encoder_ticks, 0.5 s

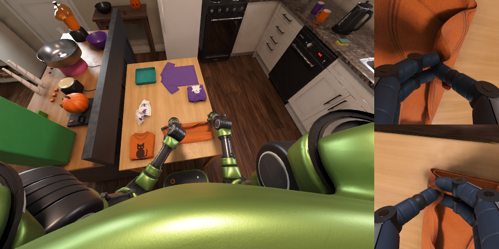R joints 8 -13 103 21 -39 151, 500 -247 44, 26 0 -97, -95 -18 -25, 0, tips 0 -5 141, 12 7 144, -12 8 144. L joints -39 -7 106 -40 -63 -125, 464 18 89, 23 0 -97, 96 14 23, 0, tips 0 3 141, 12 -5 144, -12 -7 144. Torso joints 708. Base. Camera 93 -10 892, 43 -6 -90, -15 -99 0
2134,1903,3225,2288,1606,3765,0,0,-5,141,12,7,144,-12,8,144,1605,1971,3253,1593,1337,623,0,0,3,141,12,-5,144,-12,-7,144,708,0,0,2048

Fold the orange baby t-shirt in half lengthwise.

2148,1849,3223,2397,1711,3647,0,0,13,131,12,-8,136,-12,-10,136,1531,1906,3222,1479,1376,786,0,0,-15,130,12,10,136,-12,9,136,708,0,0,2048
